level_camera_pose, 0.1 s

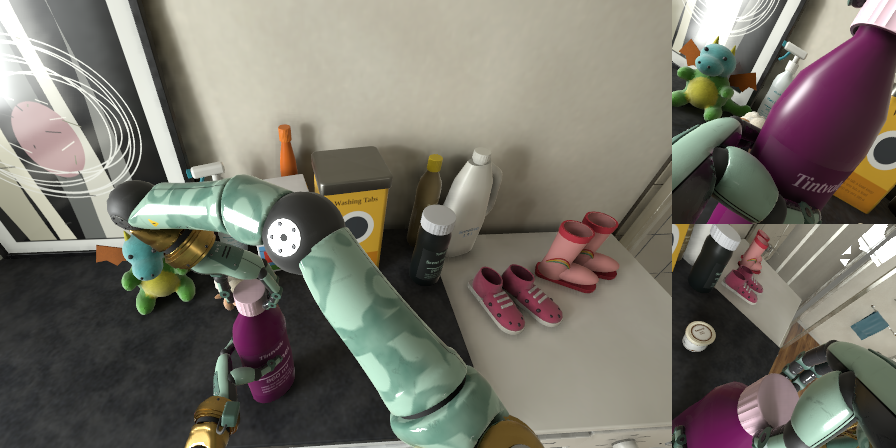R -124 416 304, 0 100 0, 100 0 -6, 42, tips 10 11 104, 18 67 105, 3 64 105. L -124 565 304, 70 26 66, 69 -1 -73, 57, tips 13 -8 105, 17 -78 107, 3 -77 106. Camera 716, 0 67 75, 100 0 0
R469604326500600500600500494042t500500500i500500500m500500500 L469641326570526566569499427057t500500500i500500500m500500500

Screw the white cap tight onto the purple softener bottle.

R469604326500600499600500493053t501493500i500508500m500509500 L469641326570526567569499428042t502471494i500510501m500515498
